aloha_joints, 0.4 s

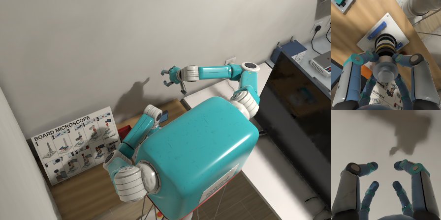R joints 37 63 -43 129 31 -78 30, 488 -285 1171, 71 0 -70, 56 60 57, 44, tips 0 -29 123, 29 0 123, 0 29 123, -29 0 123. L joints 41 -4 -58 81 35 -102 69, 325 -60 984, -3 -1 -100, -100 8 3, 36, tips 0 25 123, 26 0 122, 0 -25 122, -24 0 122. Torso joints 673. Base. Camera -352 557 2414, 43 -44 -79, -64 -77 8
[0.716, -0.073, -1.005, 1.421, 0.612, -1.783, 1.197, 0.29, 0.000, 0.025, 0.123, 0.026, 0.000, 0.122, 0.000, -0.025, 0.122, -0.024, 0.000, 0.122, 0.651, 1.103, -0.751, 2.251, 0.540, -1.363, 0.517, 0.35, 0.000, -0.029, 0.123, 0.029, 0.000, 0.123, 0.000, 0.029, 0.123, -0.029, 0.000, 0.123, 0.673, 0.000, 0.000, 0.000]

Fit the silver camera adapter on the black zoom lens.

[0.709, -0.075, -1.015, 1.403, 0.598, -1.759, 1.194, 0.17, 0.000, 0.013, 0.118, 0.012, 0.000, 0.117, 0.000, -0.010, 0.117, -0.009, 0.000, 0.116, 0.651, 1.103, -0.751, 2.250, 0.540, -1.362, 0.516, 0.35, 0.000, -0.029, 0.124, 0.029, 0.000, 0.123, 0.000, 0.029, 0.123, -0.029, 0.000, 0.123, 0.673, 0.000, 0.000, 0.000]
